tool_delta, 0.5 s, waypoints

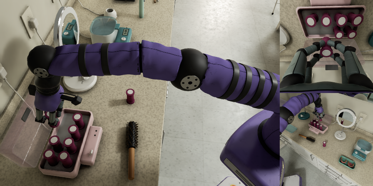R -271 648 413, -22 98 3, -13 0 -99, 5, tips 18 -10 145, 18 10 145, -18 11 145, -18 -10 145. Camera 806, 1 79 61, 100 -1 0

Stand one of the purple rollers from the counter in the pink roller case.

R509498515500501500498t500501499i500499499m500499499r500501499
